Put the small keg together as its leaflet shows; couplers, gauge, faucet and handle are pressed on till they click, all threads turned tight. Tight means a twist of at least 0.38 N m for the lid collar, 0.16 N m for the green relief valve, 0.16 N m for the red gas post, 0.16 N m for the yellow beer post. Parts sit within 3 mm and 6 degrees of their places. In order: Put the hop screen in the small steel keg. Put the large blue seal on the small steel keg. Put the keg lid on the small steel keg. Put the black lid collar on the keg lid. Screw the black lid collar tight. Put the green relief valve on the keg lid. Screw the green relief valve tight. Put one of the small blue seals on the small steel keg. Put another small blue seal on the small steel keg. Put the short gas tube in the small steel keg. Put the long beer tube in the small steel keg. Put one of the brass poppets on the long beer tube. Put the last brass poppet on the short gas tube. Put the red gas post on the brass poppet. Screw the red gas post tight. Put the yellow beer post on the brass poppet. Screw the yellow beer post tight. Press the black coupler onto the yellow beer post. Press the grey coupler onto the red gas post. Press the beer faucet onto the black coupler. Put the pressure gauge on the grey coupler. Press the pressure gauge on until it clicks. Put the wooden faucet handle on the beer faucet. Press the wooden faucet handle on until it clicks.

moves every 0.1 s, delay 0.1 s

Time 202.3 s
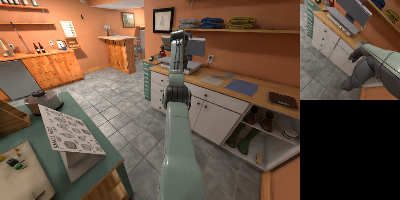C536 R552570435500600500559500581091t519501649i531611650m509611650r487548579e527559336 E557536

B497500495
hold
hold
B499500501
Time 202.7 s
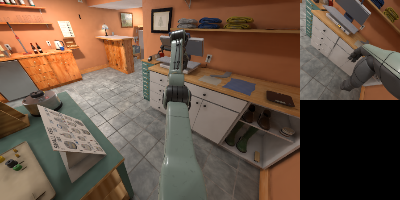C536 R552570435500600500559500581091t519501649i531611650m509611650r487548579e527559336 E557536

B493500506
B483500515
B472499526
R495497498 B462499537
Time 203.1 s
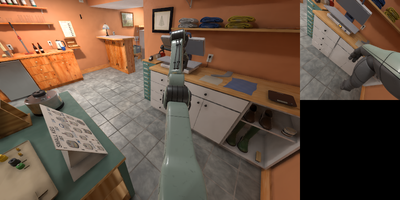C536 R551571435500600500559500581091t519501649i531611650m509611650r487548579e526559335 E557536

R494498499 B454498543
B449497548
B446497550
R499499500 B444497549
